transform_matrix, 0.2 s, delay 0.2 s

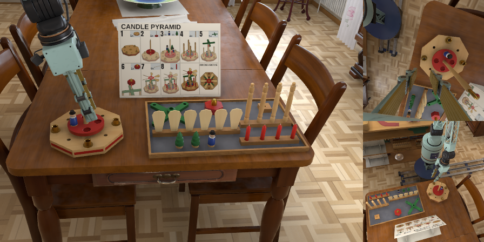R 599 -191 932, 5 -24 -97, 99 14 2, 47. Base. Camera -358 -345 1544, 82 -11 -57, -11 -99 4
matrix: -0.131 0.990 0.052 0.599 0.961 0.140 -0.237 -0.191 -0.242 0.019 -0.970 0.932; gripper: 0.047
base: 0.000 0.000 0.000

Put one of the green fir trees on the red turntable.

matrix: -0.072 0.997 0.023 0.595 0.965 0.075 -0.252 -0.300 -0.253 0.004 -0.967 0.922
